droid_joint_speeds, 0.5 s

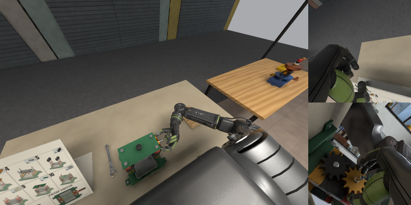R joints 11 54 -34 100 -45 97 -16, 255 -151 926, 2 100 -1, -99 2 -11, 47, tips 15 12 125, 24 74 126, 6 74 125, -10 40 66, -21 39 59. L joints 117 71 -90 125 -106 103 -99, 412 334 1159, 0 0 -100, -83 -56 0, 14, tips 17 -26 106, 17 -68 107, 6 -43 74, -10 -40 66, -21 -39 59. Torso joints 454. Base. Head -28 47. Camera 91 -37 1423, 60 -32 -73, -47 -88 0

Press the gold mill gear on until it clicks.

[0.00, 0.00, 0.00, 0.00, 0.00, 0.00, 0.00, 0.73, 0.006, 0.076, -0.020, -0.005, -0.030, -0.010, -0.002, -0.038, -0.011, 0.000, 0.000, -0.009, 0.000, 0.000, -0.005, 0.00, 0.00, 0.00, 0.00, 0.00, 0.00, 0.00, 0.85, 0.000, 0.000, 0.000, 0.000, 0.000, 0.000, 0.000, 0.000, 0.000, 0.000, 0.000, 0.000, 0.000, 0.000, 0.000, 0.000, 0.000, 0.000, 0.000, 0.00, 0.00]
